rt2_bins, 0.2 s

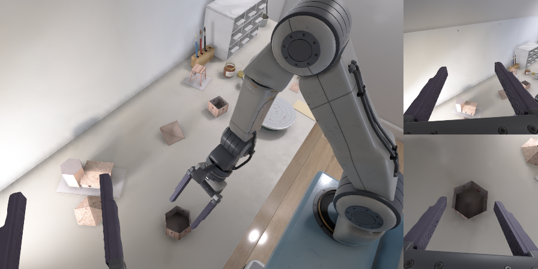R 588 -26 841, 15 57 -81, 97 -24 0, 80. L 615 185 1236, 80 -60 -7, -60 -80 4, 80. Camera 434 219 1530, 31 -54 -78, -80 -59 10

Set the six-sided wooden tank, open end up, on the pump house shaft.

0 129 134 114 128 130 126 0 128 128 128 128 128 128 0
